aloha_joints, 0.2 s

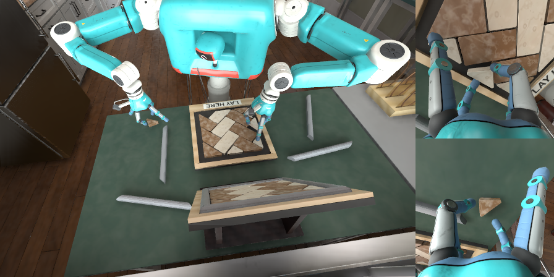R joints 63 69 -71 128 -100 77 80, 357 -243 43, 1 7 -100, -99 12 0, 45, tips 0 -30 123, 91 0 113, 0 29 123, -92 0 112. L joints 58 69 -66 139 -108 72 5, 317 201 52, 8 -22 -97, 20 -95 23, 30, tips 0 22 123, 85 0 117, 0 -22 123, -83 0 119. Torso joints 404. Base. Camera 832 152 629, -57 -16 -81, -21 98 -5
[1.009, 1.202, -1.158, 2.430, -1.880, 1.259, 0.080, 0.24, 0.000, 0.022, 0.123, 0.085, 0.000, 0.117, 0.000, -0.022, 0.123, -0.083, 0.000, 0.119, 1.108, 1.197, -1.235, 2.228, -1.753, 1.342, 1.389, 0.36, 0.000, -0.030, 0.123, 0.091, 0.000, 0.113, 0.000, 0.029, 0.123, -0.092, 0.000, 0.112, 0.404, 0.000, 0.000, 0.000]

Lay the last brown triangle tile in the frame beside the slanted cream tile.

[0.995, 1.196, -1.165, 2.424, -1.898, 1.253, 0.084, 0.12, 0.000, 0.016, 0.121, 0.089, 0.000, 0.114, 0.000, -0.013, 0.120, -0.083, 0.000, 0.119, 1.076, 1.176, -1.255, 2.208, -1.800, 1.322, 1.385, 0.36, 0.000, -0.030, 0.123, 0.094, 0.000, 0.111, 0.000, 0.030, 0.123, -0.096, 0.000, 0.108, 0.404, 0.000, 0.000, 0.000]
